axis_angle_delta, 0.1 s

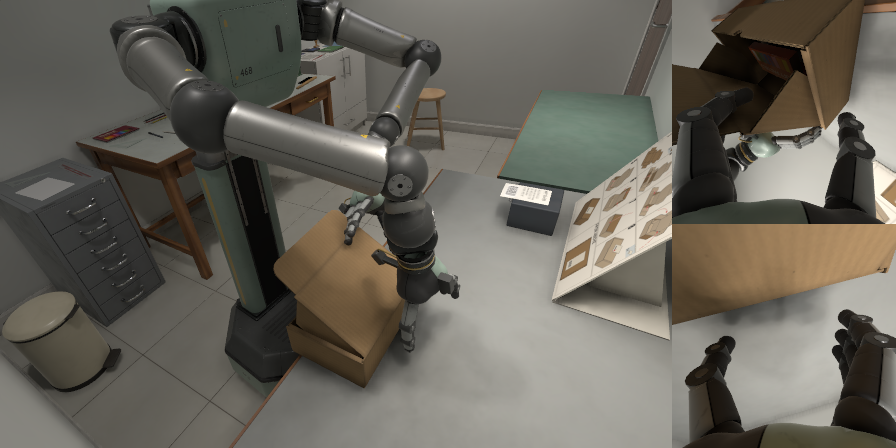R 688 -186 848, 10 18 -98, 0 98 18, 119, tips 0 -69 145, 23 67 146, 0 68 146, -23 68 146. L 526 -121 898, 50 -70 -51, 36 70 -62, 126, tips 0 75 145, 23 -42 146, 0 -70 148, -23 -85 142. Base. Camera 874 -616 1388, -55 61 -58, 78 62 -9

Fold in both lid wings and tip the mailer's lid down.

right position: 0.0 0.0 0.0; gripper: 11.8; thumb: 0.0 0.0 0.0; index: 0.0 0.0 0.0; middle: 0.0 0.0 0.0; ring: 0.0 -0.1 0.0
left position: -1.3 -0.2 0.4; rotation: -0.10 0.99 -0.05 9.7; thumb: 0.0 0.0 0.0; index: 0.0 -0.1 0.0; middle: 0.0 0.2 0.1; ring: 0.0 0.1 0.0
base: 0.0 0.0 0.0
